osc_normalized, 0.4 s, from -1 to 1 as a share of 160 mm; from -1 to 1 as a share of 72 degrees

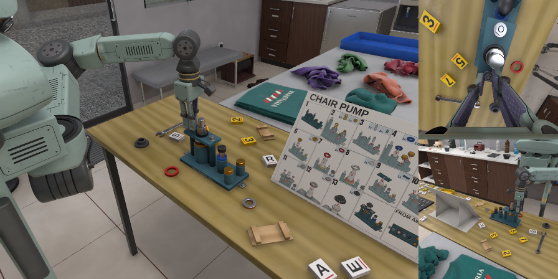R 636 39 135, 0 0 -100, -97 -23 0, 15. Base. Camera 106 -588 598, 58 61 -54, 71 -70 -2

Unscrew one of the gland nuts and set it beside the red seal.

[0.001, 0.000, 0.002, 0.001, -0.001, -0.394, 0.49, 0.000, 0.000, 0.000]
